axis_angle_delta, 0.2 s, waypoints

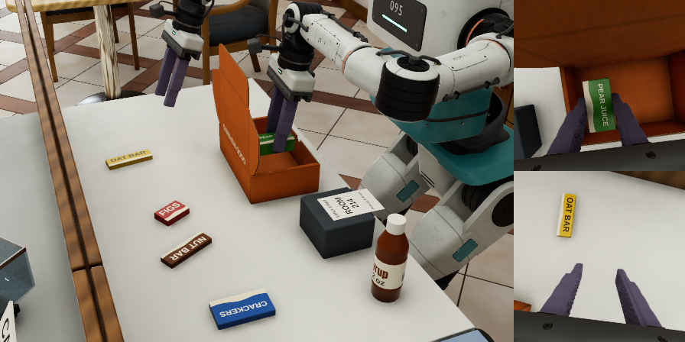R 601 -229 99, 36 4 -93, 12 -99 0, 53. L 435 58 106, 21 -1 -98, -2 -100 0, 39. Base. Camera 849 1114 770, -28 -79 -55, -94 33 0

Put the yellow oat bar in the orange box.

right position: 4.2 2.8 0.0; rotation: 0.00 -0.99 0.10 0.7
left position: 0.0 0.0 0.0; rotation: 0.45 -0.34 -0.83 0.5; gripper: 3.6
base: 0.0 0.0 0.0
